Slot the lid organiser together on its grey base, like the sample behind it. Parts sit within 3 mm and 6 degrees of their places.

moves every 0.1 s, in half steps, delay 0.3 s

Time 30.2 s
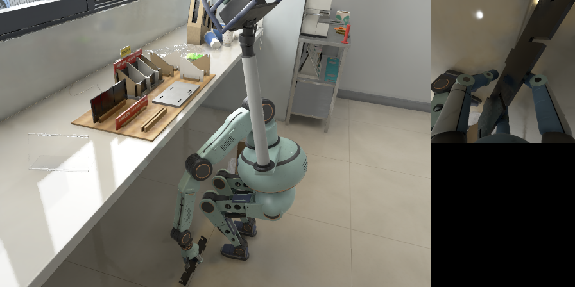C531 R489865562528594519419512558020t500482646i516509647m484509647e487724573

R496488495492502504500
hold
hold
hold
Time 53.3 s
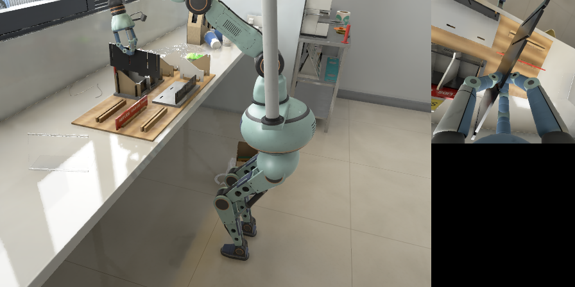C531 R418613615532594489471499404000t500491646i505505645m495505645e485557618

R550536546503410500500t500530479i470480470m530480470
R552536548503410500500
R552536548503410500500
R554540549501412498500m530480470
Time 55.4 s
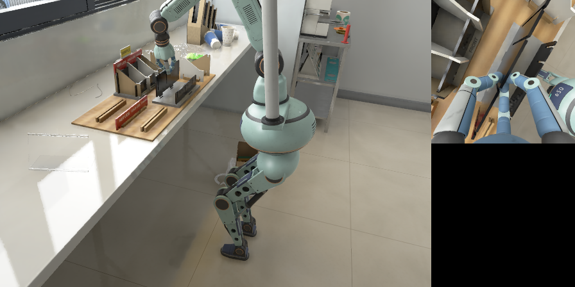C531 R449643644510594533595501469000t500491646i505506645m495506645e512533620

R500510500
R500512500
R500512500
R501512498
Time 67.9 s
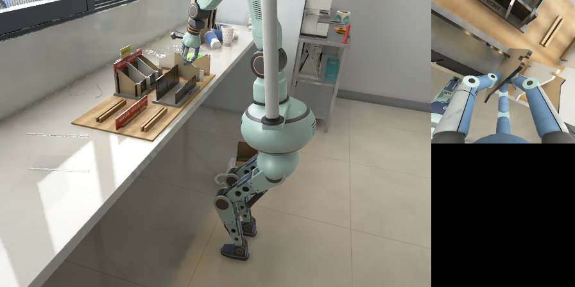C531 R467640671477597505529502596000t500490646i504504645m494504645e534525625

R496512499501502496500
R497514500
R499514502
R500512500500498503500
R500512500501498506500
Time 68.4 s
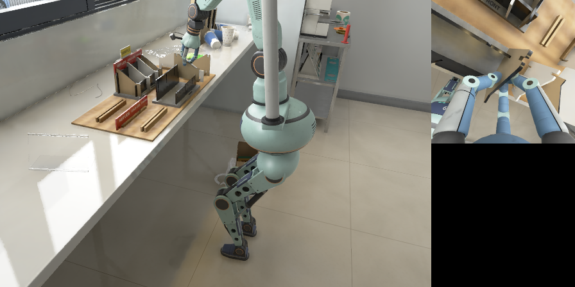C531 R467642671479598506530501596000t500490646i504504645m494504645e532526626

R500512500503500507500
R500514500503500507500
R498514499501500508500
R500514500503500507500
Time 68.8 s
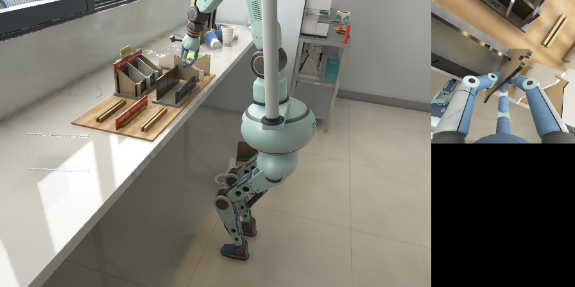C531 R467644671476597506529501596000t500490646i504504645m494504645e532526626

R500514500503500507500
R499514502503500507500
R499514502
R499514502500500503500m531481470
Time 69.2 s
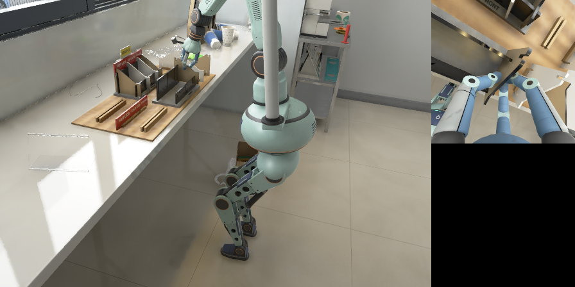C531 R467647671471595508529501596000t500490646i504504645m494504645e532526626

R499514502502500504500
R500512500
hold
hold
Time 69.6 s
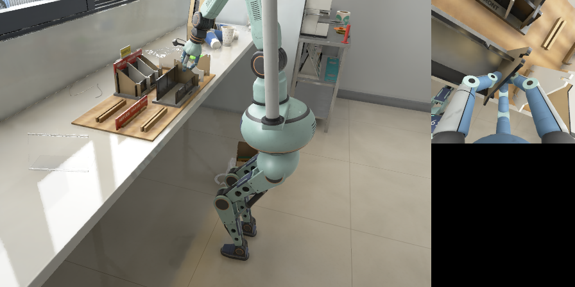C531 R467649671468594509529501596000t500490646i504504645m495504645e531526627

R500508500t500519489i478486482m522486483
Rt500505498i494496497m506496497
Rt500498500i501501500m499501500
Rt500496500i503501500m497502500
Rt500494500i507503500m494503500
Rt500494500i507503500m494502500
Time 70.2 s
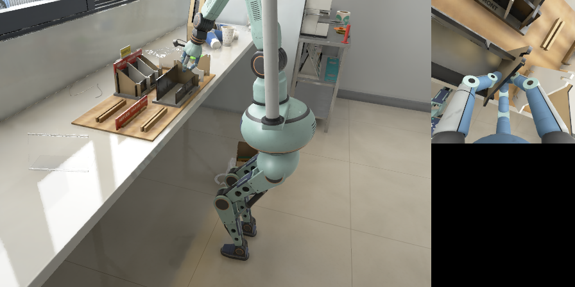C531 R467649671467594509529500596001t500489646i505505646m494505645e531526627

R500498500i507503500m494502501
Rt500499500
R504488498t500492501i510505501m490505501
R514468495
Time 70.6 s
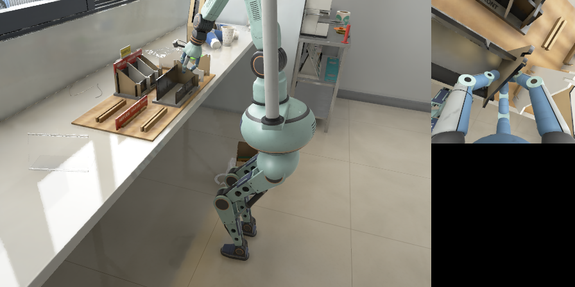C531 R467650671468594509529500596014t500482646i512508646m489508645e531527627

R524446498t500493500m492504500
R530430502m496502500
R527436527498502496500
R515462565496502492500i501500500
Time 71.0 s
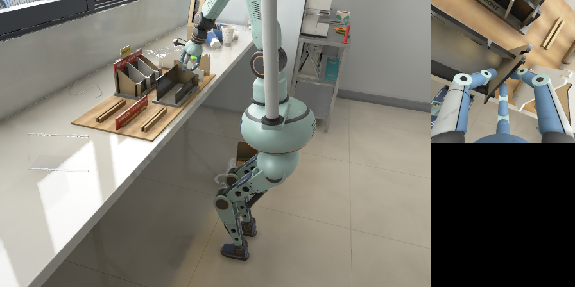C531 R469646671467594509529500596032t500475647i520512647m480512646e536524623

R503486588495502489500
R499498590497502488500
R500504572497502490500
R501512550
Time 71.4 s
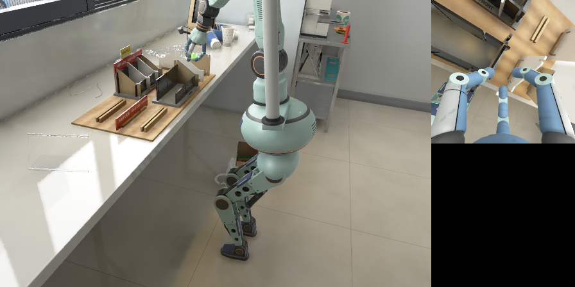C531 R473634680471595508530501596037t500473646i522513647m477513646e537524624

R502514528
hold
hold
hold
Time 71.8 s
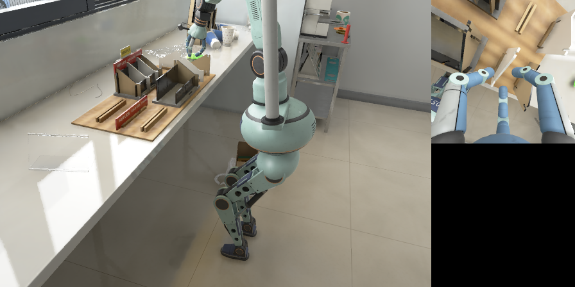C531 R473636694476597506531502595037t500473646i523513647m477513646e532527632

hold
R497524500t500504500i495497499m504498500
R497546500501500498500
R497556500t500504500i495497500m504498500
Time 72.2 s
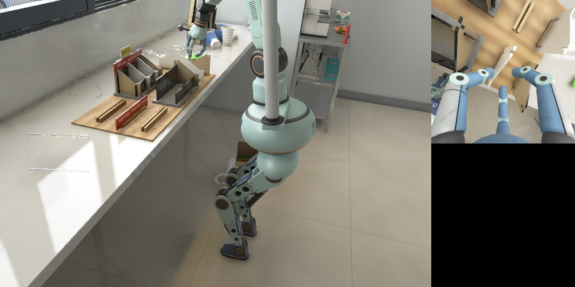C531 R473636694476597506531501595037t500473646i523513647m477513646e532527632

R497554500t500504500i496498500m504498500
R498548499t500504500i496498500m504498500
R500534500t500504500i496497500m504498500
R500518500t500504500i496497500m504497500
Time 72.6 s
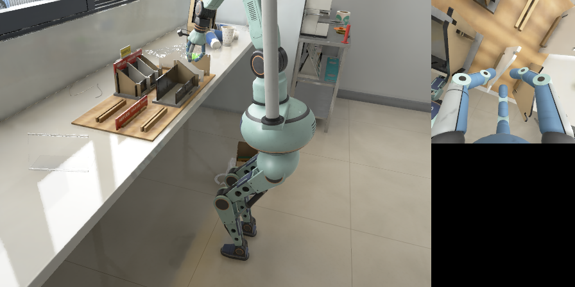C531 R473645694477597507531501595028t500478646i518511646m481511646e527530637

Rt500504500i496497500m504497500
Rt500504500i496498500m504497500
Rt500504500i495498500m504498500
Rt500504500i495498500m504498500
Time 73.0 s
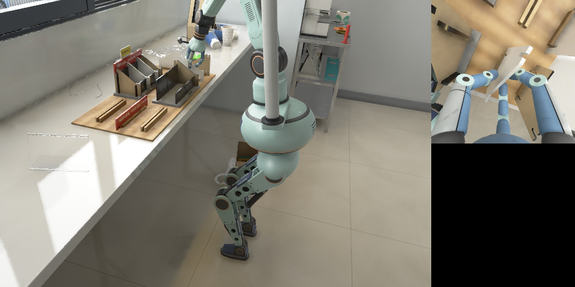C531 R473652694476597507531501595017t500483646i514508647m485509647e525532639

Rt500504500i495497500m504498500
Rt500499500i495497500m505497500
Rt500499500i500499500m505497500
Ri501500499m505496500
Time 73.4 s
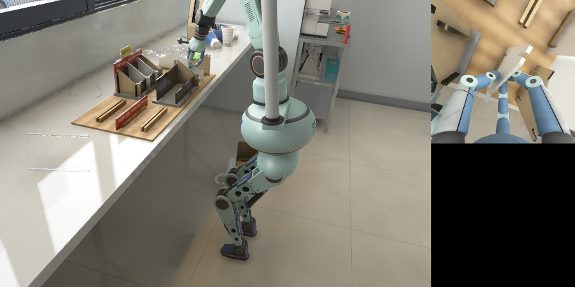C531 R473652694476597507531501595008t500487647i509506647m490506647e525531639

Rt500508497i491494495m507496496
Rt500519490i477486483m520488483
Rt500528482i467481470m531482469
R500496500t500529480i466480466m533481466
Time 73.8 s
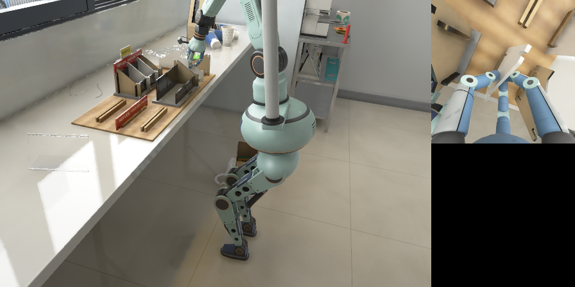C531 R473652694476597507531501595005t500485647i508505647m494504648e525531639

R500474500m532481468
R500448500i467480467
R500424497
R499406494
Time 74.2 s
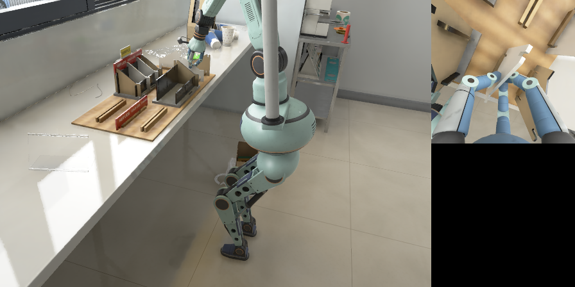C531 R473651694477597507531501595000t500489646i505503646m495503646e526531638

R496400485
R493404473
R488412452497500500500
R482428433
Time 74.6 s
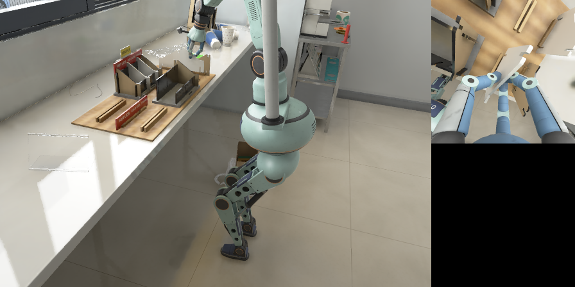C531 R473633693476597507531501595000t500489646i505503646m495503646e533526629

R478452418497500500500
R477474409497498500500
R475492408
R478508418497500500500
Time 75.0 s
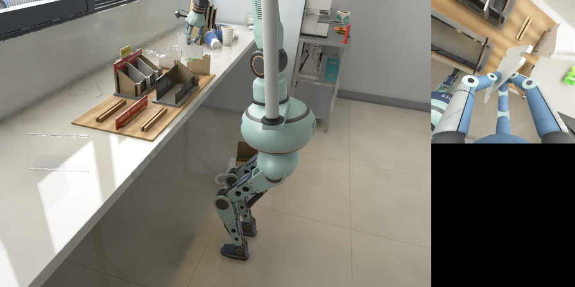C531 R470616682476597506531501595000t500489646i505503646m495503646e542523619

R485522442
R491528469
R495520486
hold
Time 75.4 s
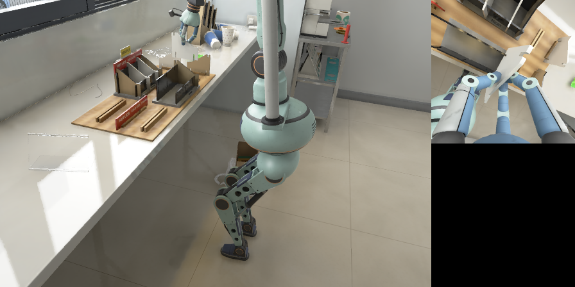C531 R465615663476597505530502595000t500489646i505503646m495503646e547522615

hold
hold
R501510498500498503500
R501520498505498504500
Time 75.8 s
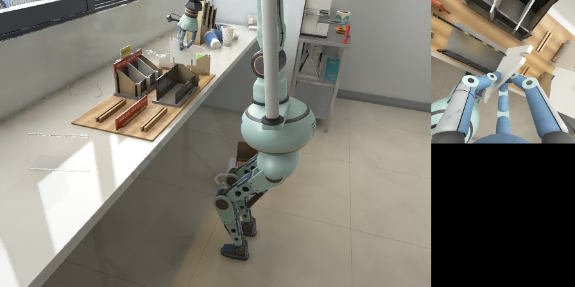C531 R464619661476597505530503595000t500489646i505503646m495503646e546522616

R502520501
R500516500
R500516500500500497500
R498518499497500493500
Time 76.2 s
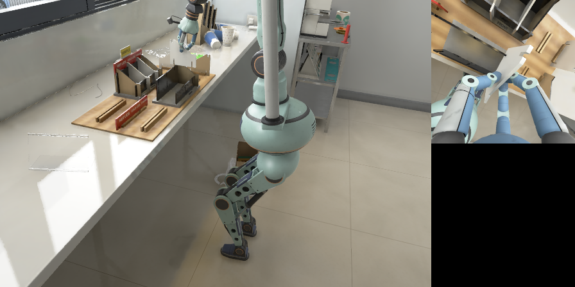C531 R464622661475597507530501596000t500489646i505503646m495503646e546522616

R497526500495500486500
R496534502495500484500
R497540500496498485500
R497538500497500490500
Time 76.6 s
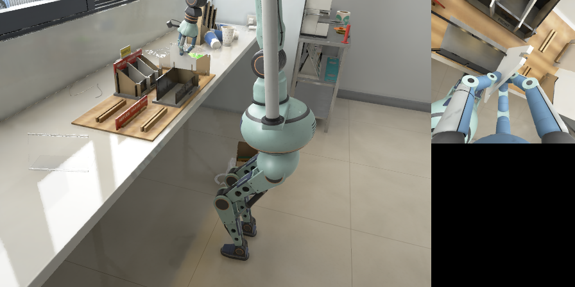C531 R464626660480598505530501596000t500489646i505503645m495503646e542523618

R500526500496500495500
hold
hold
R500502500501500498500
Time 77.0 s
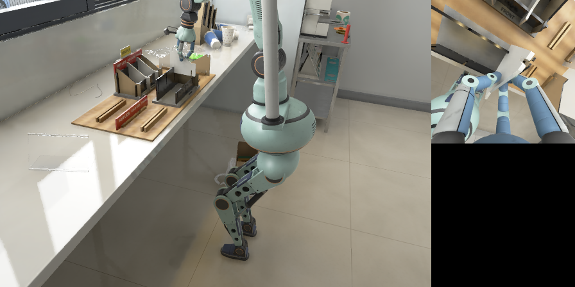C531 R464633660487599502529502596000t500489645i504504645m495503646e535525622

hold
hold
R497508500498500496500
R497514500497500493500
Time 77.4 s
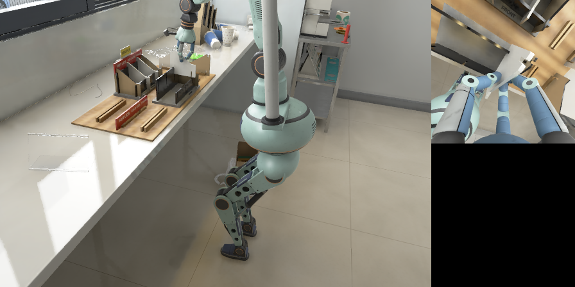C531 R464633661488599503529501596000t500489645i504504645m495503646e535525622

R497518500
R500520500
R500524500502498504500
R501526498503498510500
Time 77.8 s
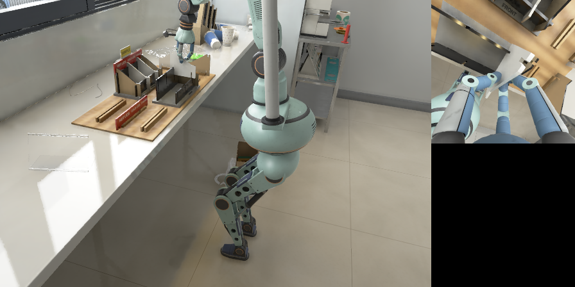C531 R464635661490600502529501596000t500489645i504504645m495503646e533525623

R503524500503500512500i468480468
R502520501505502511500
R503514500503500507500
hold
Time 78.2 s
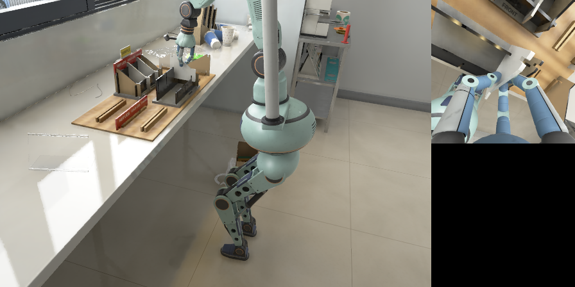C531 R464639661484599504529501596000t500489645i504504645m495503646e533525623

hold
hold
hold
R499502502498502499500
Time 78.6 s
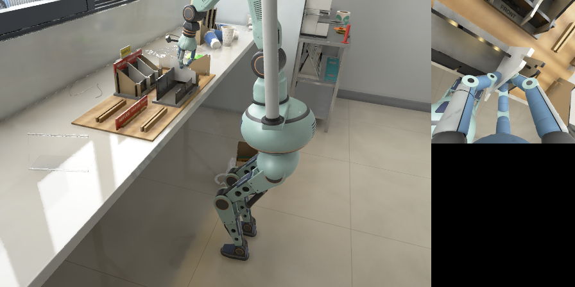C531 R464641661481598505529501596000t500489645i504504645m495503646e534525623

R497506500500502497500
R498510499
R500512500
R501512498
R501512498500500503500
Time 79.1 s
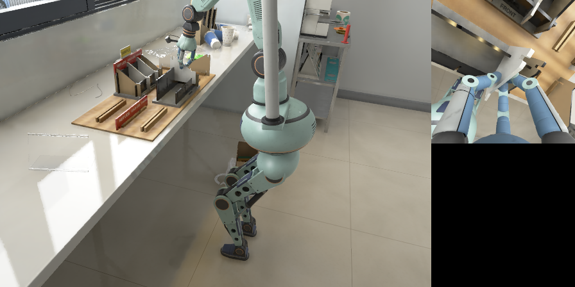C531 R464642661482598505529501596000t500489645i504504645m495504646e533525623

R500514500
R499514502501500506500
R497514500
R500514500502500504500
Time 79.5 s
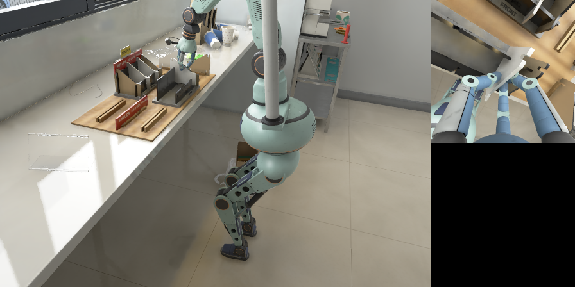C531 R464644660481598505529501596000t500489645i504504645m495504646e532526624

R499516502502500504500
R499514502502500504500
R499514502500500503500
R497514500500500503500
